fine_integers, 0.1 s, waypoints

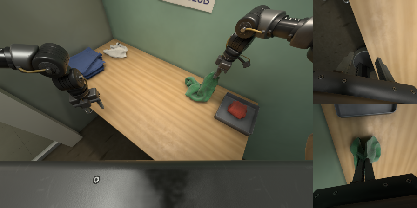R 619 -349 1046, 3 7 -100, -89 46 0, 4. L 421 318 1008, 0 -1 -100, 35 -94 1, 59. Base. Head 0 57. Camera 120 0 1518, 54 0 -84, 0 -100 0
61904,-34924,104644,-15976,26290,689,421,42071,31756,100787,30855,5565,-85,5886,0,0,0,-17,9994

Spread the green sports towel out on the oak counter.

61633,-33433,107246,-15890,26511,568,126,42112,31824,100791,30849,5567,-79,5886,-3,0,8,-55,9990
